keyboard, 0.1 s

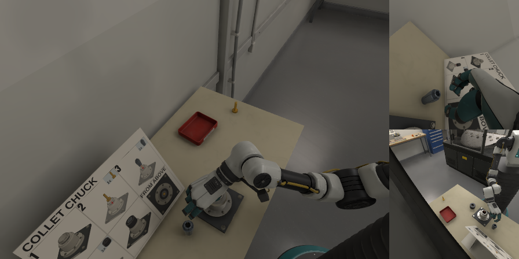R -16 689 275, -37 93 0, -72 -29 -63, 33, tips 15 23 124, 24 71 125, 6 71 125, -10 40 66, -21 39 59. Base. Camera 815, -2 76 65, 100 3 0

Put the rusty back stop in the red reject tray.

> d11 r1 w10 k1 e2 l1 x8 thumb 0 3 -1 index 0 -3 0 middle 0 -2 0 ring 0 0 -1 little 0 1 -1
